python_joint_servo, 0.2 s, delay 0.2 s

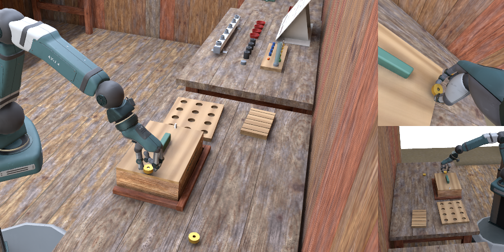R joints 54 9 106 28 0, 389 -431 105, 0 0 -100, 59 -81 0, 11, tips 7 28 124, 22 64 125, 6 45 69. Torso joints 469. Base. Camera 16 -1313 858, 41 73 -54, 89 -46 6
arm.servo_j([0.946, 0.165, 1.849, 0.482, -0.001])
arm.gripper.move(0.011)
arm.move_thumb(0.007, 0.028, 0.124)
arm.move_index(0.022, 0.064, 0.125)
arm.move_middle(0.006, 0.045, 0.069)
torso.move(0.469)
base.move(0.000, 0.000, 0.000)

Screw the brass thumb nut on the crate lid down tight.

arm.servo_j([0.947, 0.165, 1.848, 0.483, -0.001])
arm.gripper.move(0.000)
arm.move_thumb(0.017, 0.026, 0.125)
arm.move_index(0.015, 0.068, 0.126)
